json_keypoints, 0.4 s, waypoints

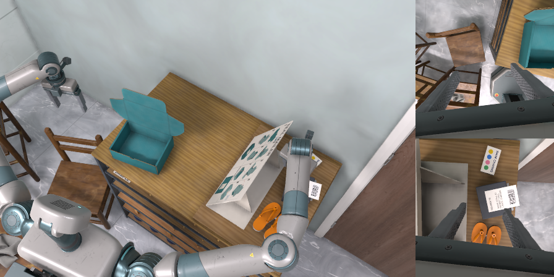R 658 -579 235, 25 -7 -96, -29 -96 0, 79. L 558 383 266, 0 0 -100, 19 -98 0, 110. Base. Camera -100 -523 1544, 49 21 -85, 39 -92 0
{"right": {"points": [627.9, -570.3, 350.9, 672.4, -531.5, 235.2, 643.8, -626.8, 235.0]}, "left": {"points": [557.5, 383.1, 386.3, 570.5, 319.2, 266.3, 545.3, 447.1, 266.3]}, "base": [0.0, 0.0, 0.000]}

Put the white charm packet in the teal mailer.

{"right": {"points": [735.6, -600.8, 223.9, 804.4, -575.9, 116.6, 765.3, -667.4, 116.4]}, "left": {"points": [558.0, 383.0, 386.1, 570.9, 319.2, 266.0, 545.7, 447.1, 266.1]}}
